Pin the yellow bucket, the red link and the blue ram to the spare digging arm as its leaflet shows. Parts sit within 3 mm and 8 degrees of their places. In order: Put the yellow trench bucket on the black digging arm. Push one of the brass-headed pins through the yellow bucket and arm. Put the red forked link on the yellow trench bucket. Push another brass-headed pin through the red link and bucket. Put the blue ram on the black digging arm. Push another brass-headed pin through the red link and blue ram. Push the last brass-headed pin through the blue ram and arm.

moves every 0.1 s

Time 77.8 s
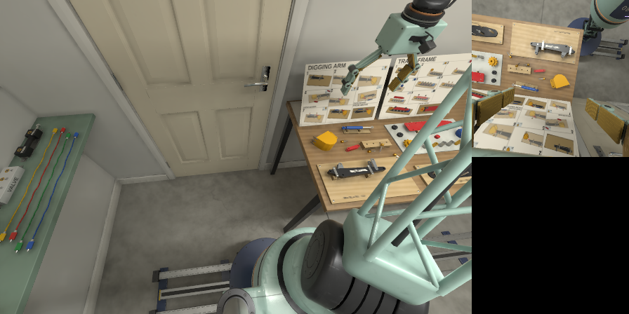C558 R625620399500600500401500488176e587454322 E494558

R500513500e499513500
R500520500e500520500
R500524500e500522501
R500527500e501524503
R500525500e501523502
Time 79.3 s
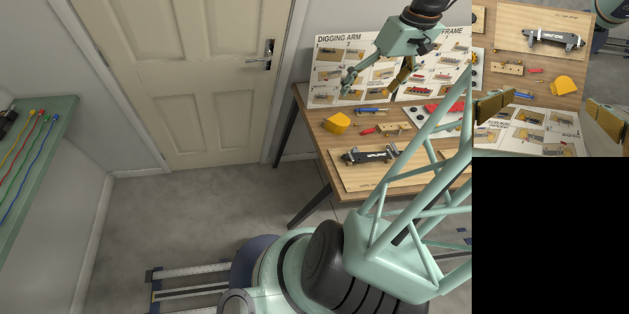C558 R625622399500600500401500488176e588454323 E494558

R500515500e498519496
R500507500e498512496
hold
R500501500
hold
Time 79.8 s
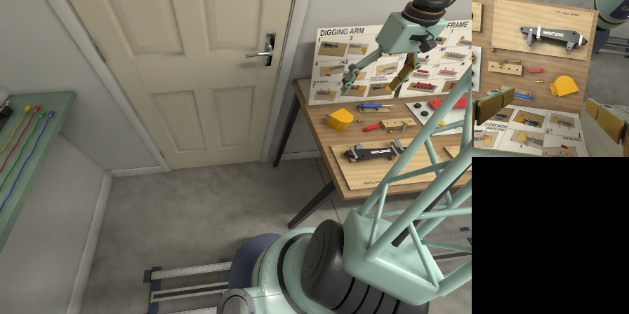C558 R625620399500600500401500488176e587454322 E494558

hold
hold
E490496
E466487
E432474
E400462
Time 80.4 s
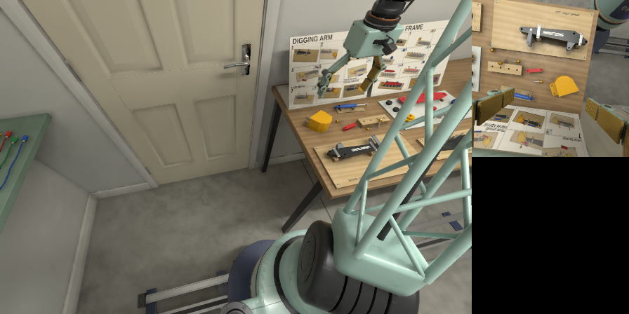C556 R606621411500600500403500477176e577455330 E487556

E380455
E377454
E393460
E425472
hold
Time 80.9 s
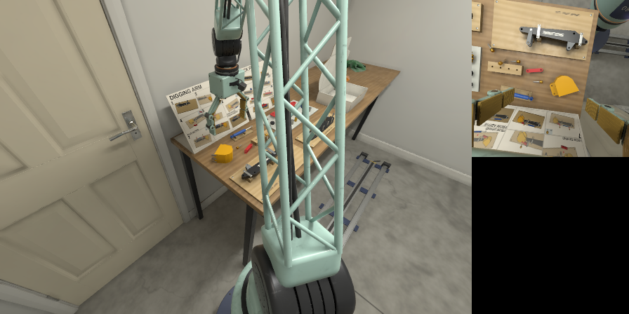C543 R493625436500600500431500428176e512459352 E454543

hold
hold
hold
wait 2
R500500500500500500460
R500500500500498500460
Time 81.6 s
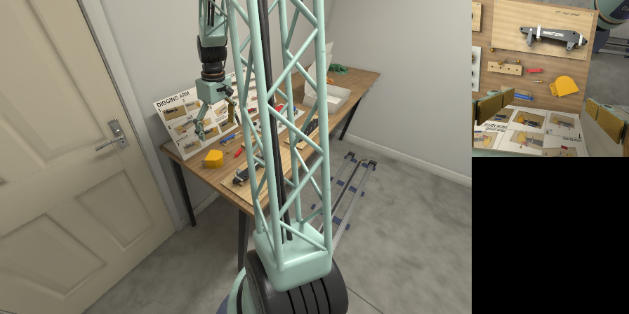C542 R480625434500600500435500424175e505459352 E451542

R500501499500495500460
R499502496500485500460
R498504493500475500460
R497506491500465500461
R497507491500459500500
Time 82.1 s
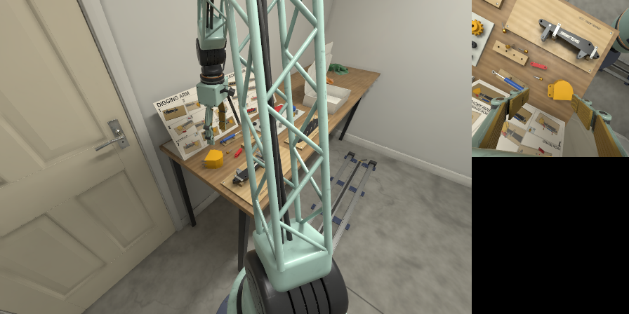C542 R479627432500600500472500404107e504459352 E451542

R497507490500457500500
R498506489500457500500
R498507489500457500500
R498507489500456500500
R497507490499456500500
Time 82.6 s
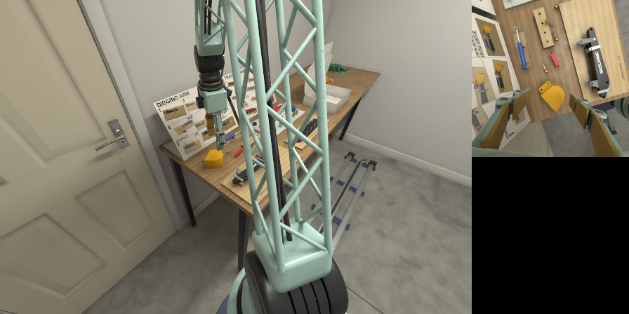C542 R478631426500600501550501413104e503459350 E451542

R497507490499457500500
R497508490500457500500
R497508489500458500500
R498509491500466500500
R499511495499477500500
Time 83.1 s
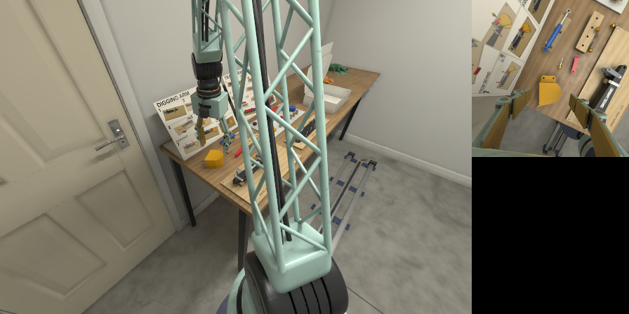C542 R476635421500600501593500463104e502459350 E451542

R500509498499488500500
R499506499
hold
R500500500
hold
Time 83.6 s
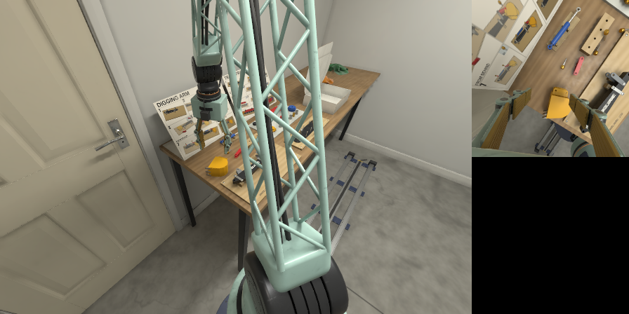C542 R476637421500600500596500473104e501460352 E451542

hold
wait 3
R501500499500500500496
R502500496
R505500489500502500500
R509500482501503500500
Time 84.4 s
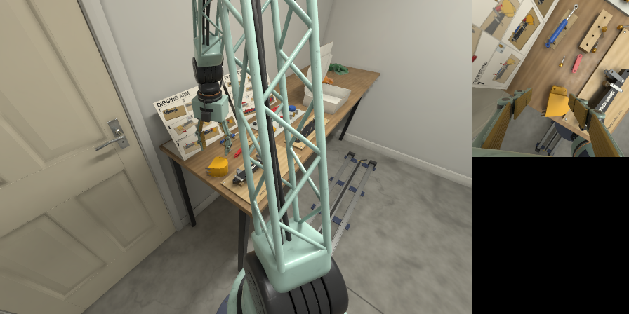C542 R478638418500600500596500471100e501459351 E451542

R511500477501504500500
R511501476500504500500
R510504480499504500500
R507509485
R504516492499501500500
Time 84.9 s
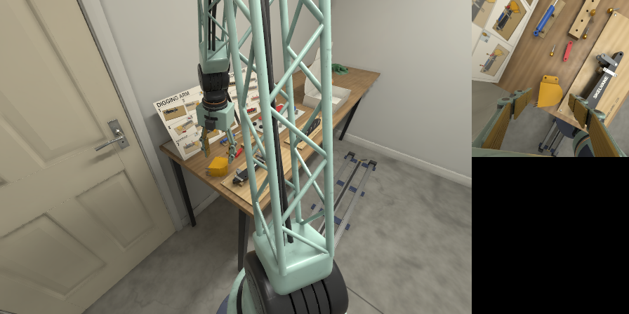C542 R483640408500600501594501466100e504456346 E451542

R501520497
R500518500
R499513500
R500507500
R500504500
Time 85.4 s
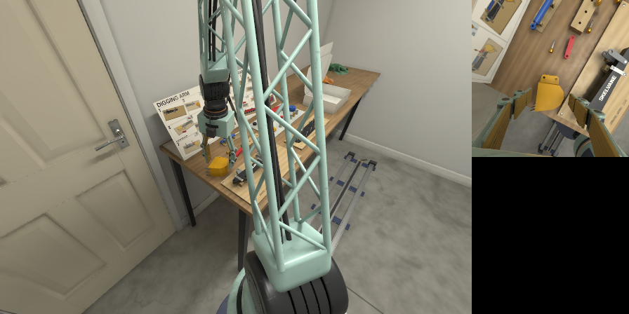C542 R483647407500600500594500466100e502460352 E451542

hold
R500500500500500500460
R500500500500500500460
R500500500500500500460
R500500500500500500467
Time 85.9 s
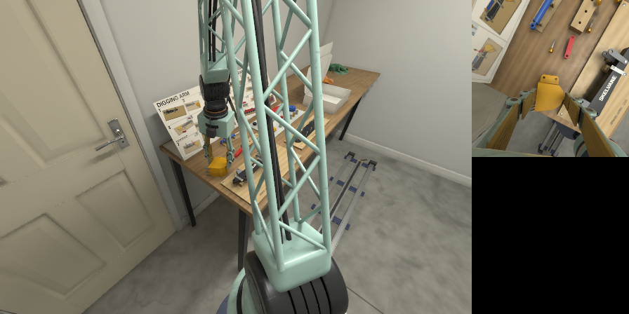C542 R483647407500600500594500466072e502460353 E451542

hold
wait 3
R500499500
R500496500
R500488500
R501479500500502500500
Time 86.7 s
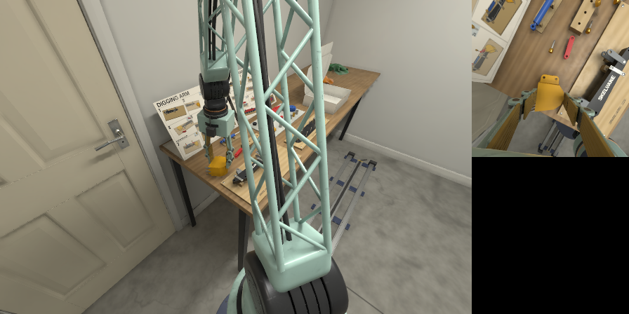C542 R483646407500600500594500466072e502459351 E451542

R504473501500507500500
R508473504500514500500
R517479506500527500500
R524486509500539500500
R529491511500545500500
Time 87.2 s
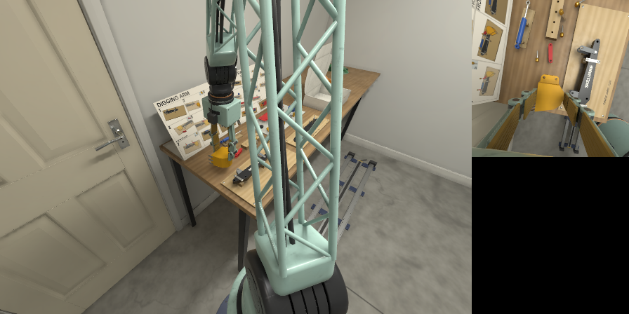C542 R489634410499600501574501433072e509454342 E451542

R529492511500547500500
R529493511500547499500
R529494510500547498500
R530497511500547498500
R531498511500548498500
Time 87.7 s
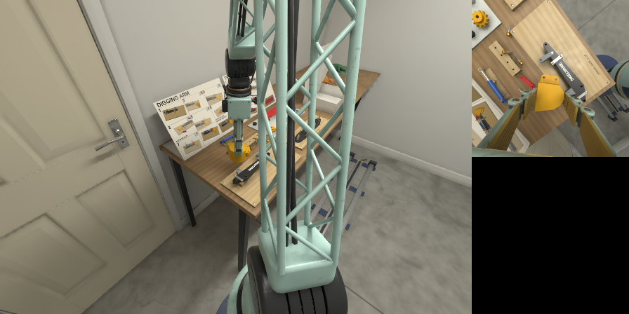C542 R504631416499600500497500400072e517454343 E451542

R530499511500547499500
R530499511500547499500
R530500511500547498500
R530500511500547498500
R530500511500547498500
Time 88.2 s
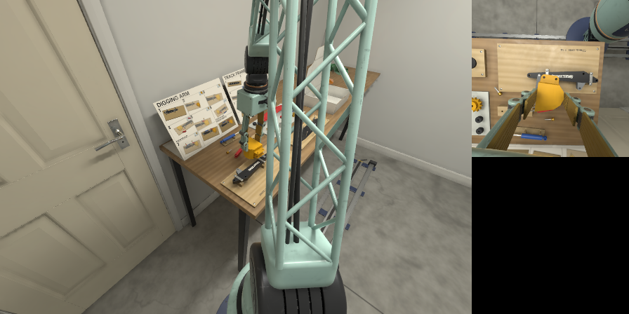C542 R520631422499600500422499438072e524455347 E451542

R530500510500547499500
R530500511500547499500
R530500511500546499500
R530500511500546498500
R530500511500547498500
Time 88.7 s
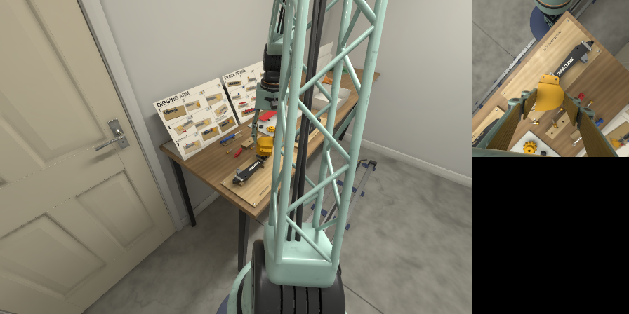C542 R536631427499600499402499519072e532457351 E451542

R530500511500547498500
R531500511500546499500
R530501511500546499500
R530501511500546499500
R528503510500543498500
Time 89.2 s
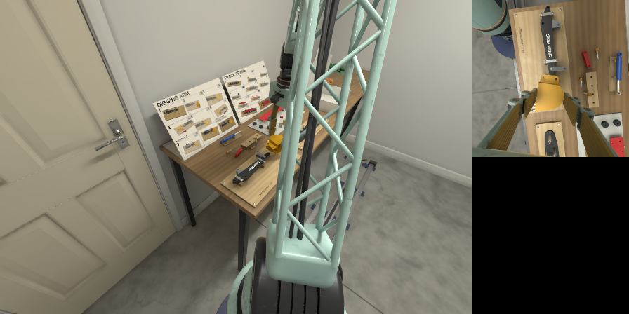C542 R551631433499600499450501587072e540460355 E451542

R522507508501533498500
R514513505501522498500
R506520502501511498500
R502523500
R500520500
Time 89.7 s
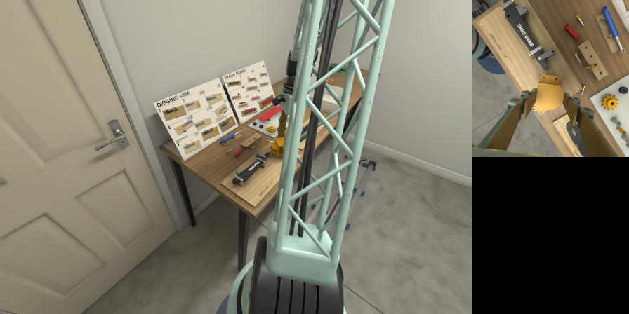C542 R558639436500600499484501599072e544464362 E451542

R500516500
R499509500
R500504500
hold
hold
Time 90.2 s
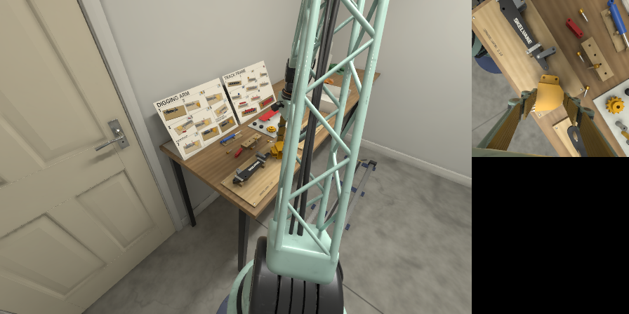C542 R558644436500600500484500599072e544466365 E451542

hold
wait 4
R499500500
R498500500500500501500
R495500499
R492501499501500501500
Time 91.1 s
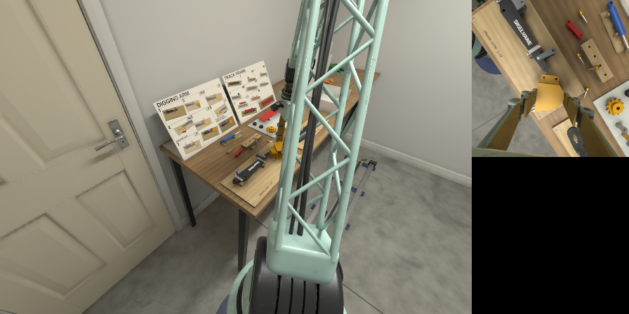C542 R557644435499600500484500599072e544466365 E451542

R490501499
R489500498
R489500498
R491500499
R494500500
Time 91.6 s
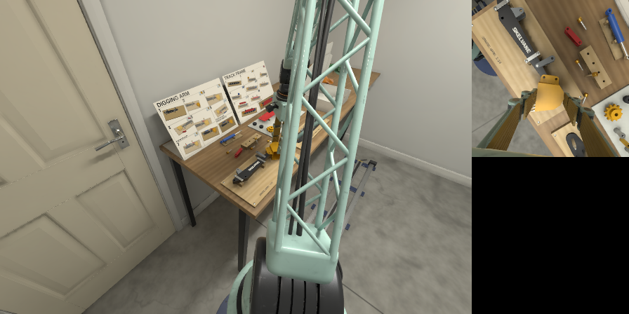C542 R552644435500600500484500599072e541465364 E451542

R497500500
hold
hold
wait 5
R500501500500499500516
hold
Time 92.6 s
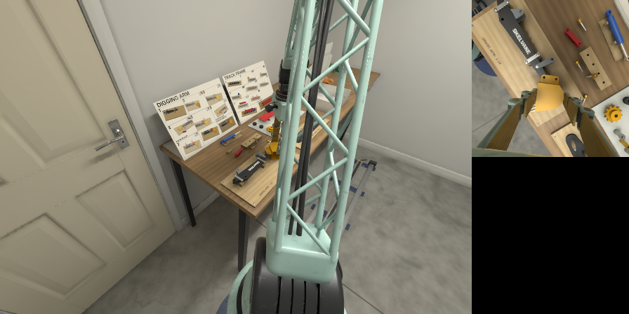C542 R551644435499600500483500599073e541465365 E451542

hold
R500500500
hold
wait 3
R500499500
R500496500
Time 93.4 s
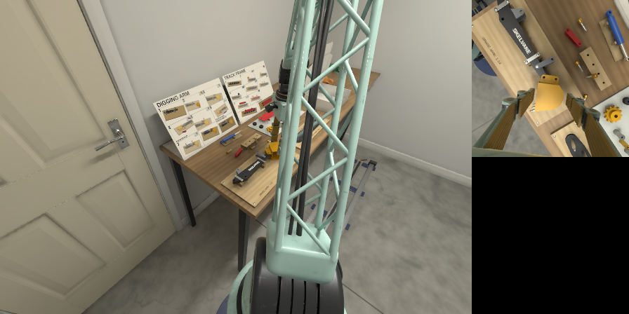C542 R551644435499600500483500599088e541465365 E451542

R498488500
R494481500500498500460
R482483500500493498460
R467491501501487497460
R451501502501482496460
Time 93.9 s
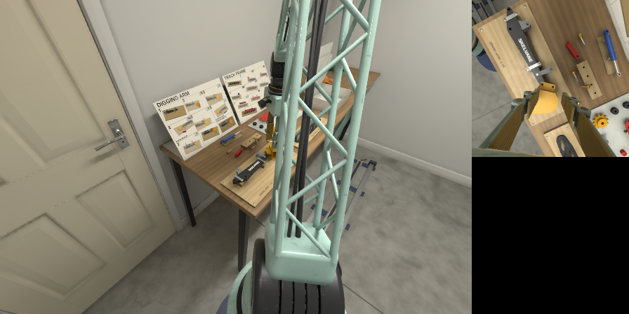C542 R544638435501600501474499596062e536462359 E451542

R443507502501479496470
R439512503501477496500
R439512502502476497500
R439511502502476498500
R439511502503477498500
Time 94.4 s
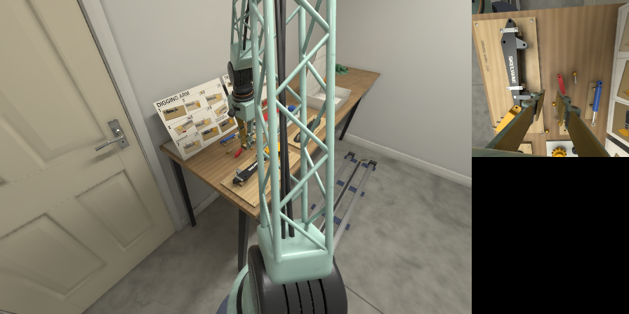C542 R514643436509599506437501578032e516463362 E451542

R440511502503478499500
R444512502503479500500
R458513501502485501500
R473513501501490501500
R488509500
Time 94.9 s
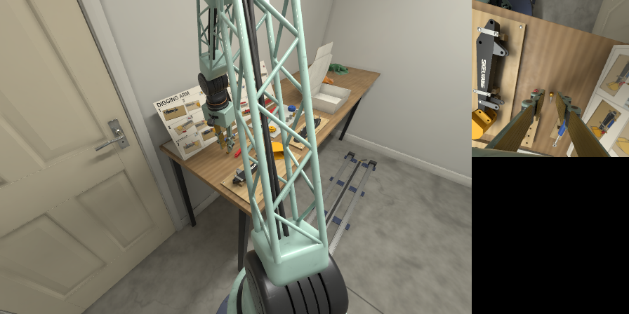C542 R488649437510599513416502554032e500467364 E451542

R496505500
hold
R501501500
hold
hold
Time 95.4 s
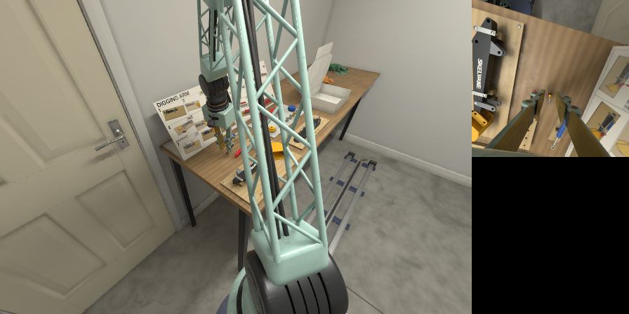C542 R488650437509599513416501554032e500468365 E451542

hold
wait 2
R500502500500499500491
R500504500
R500511500
R500517500501499501500
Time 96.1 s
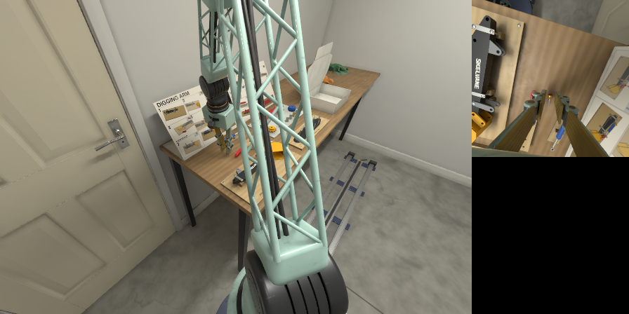C542 R488652437508599513415501553023e500469366 E451542

R500518500
R500513499
R499507500500499500500
R500503500
hold
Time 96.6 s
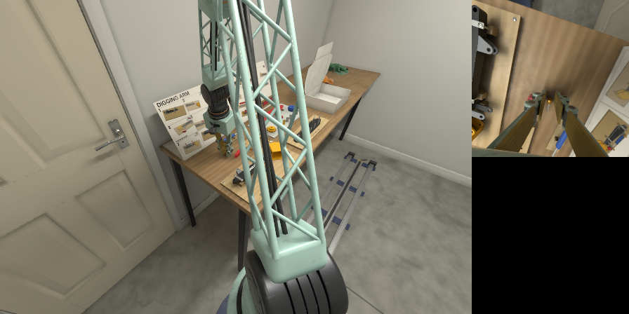C542 R488658436508599513414500552023e499472370 E451542

R500500500
R500500500500500500477
hold
R500500500
hold
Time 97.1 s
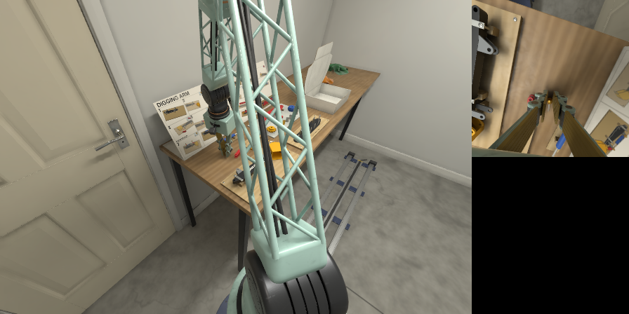C542 R488658436508599513414500552013e499472370 E451542

hold
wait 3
R500499500
R501496500500498499500
R507490498498491495500
R514485496495483491500
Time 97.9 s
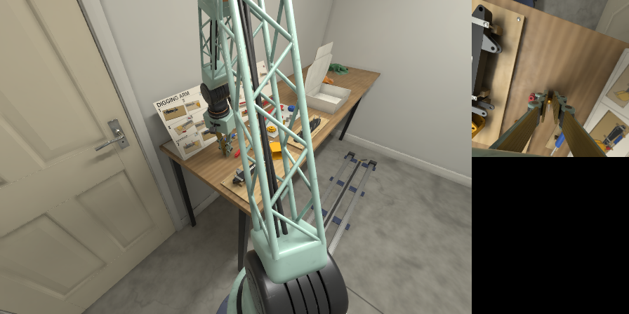C542 R489657436508599513413501550012e499471369 E451542

R524482494491472484500
R531482493488462478500
R534482492485458474500
R535481492484458472500
R534481492482459470500
